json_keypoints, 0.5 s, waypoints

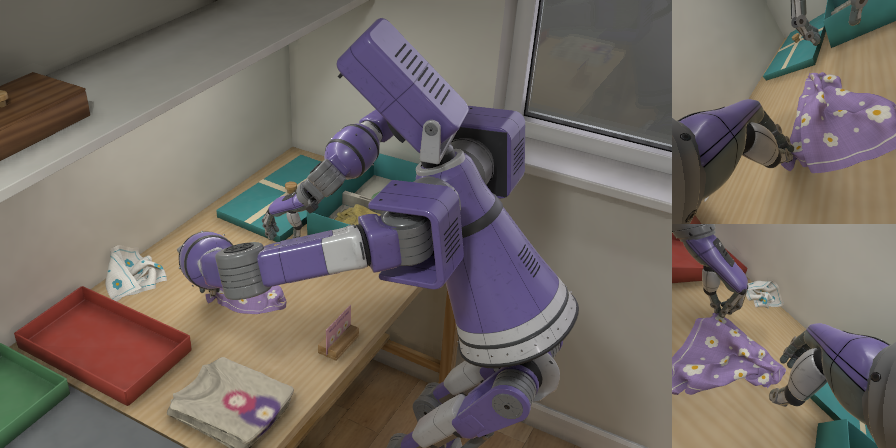R 503 -40 115, 5 1 -100, 99 14 5, 45, tips 15 17 125, 21 77 125, 4 77 125, -12 77 122. L 587 146 47, 2 -3 -100, -57 82 -4, 0, tips 14 -40 125, 22 -49 125, 9 -51 127, -13 -47 121. Base. Camera -444 1368 1281, 41 -73 -55, -87 -49 0
{"right": {"points": [497.1, -41.3, 234.8, 471.3, -44.5, 113.3, 535.1, -35.7, 116.6], "thumb": [15.0, 17.0, 124.6], "index": [20.5, 76.6, 125.2], "middle": [4.1, 76.5, 125.4], "ring": [-12.2, 77.0, 121.6]}, "left": {"points": [584.8, 150.6, 166.8, 581.8, 154.7, 46.5, 593.1, 138.2, 47.3], "thumb": [13.6, -39.9, 124.5], "index": [21.9, -49.0, 125.3], "middle": [8.5, -50.8, 126.5], "ring": [-12.7, -46.7, 121.4]}, "base": [0.0, 0.0, 0.000]}

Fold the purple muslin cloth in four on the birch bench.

{"right": {"points": [471.3, -12.3, 236.9, 444.7, -11.4, 115.4, 509.8, -14.2, 118.7], "thumb": [15.0, 17.1, 124.6], "index": [20.7, 76.1, 125.6], "middle": [3.9, 76.0, 125.5]}, "left": {"points": [610.1, 171.8, 167.7, 607.2, 175.1, 47.4, 618.8, 158.8, 48.3], "thumb": [19.4, -73.2, 107.9], "index": [18.4, -28.6, 115.8], "middle": [4.7, -38.4, 119.5], "ring": [-12.7, -47.0, 121.6]}, "base": [0.2, -0.3, 0.000]}
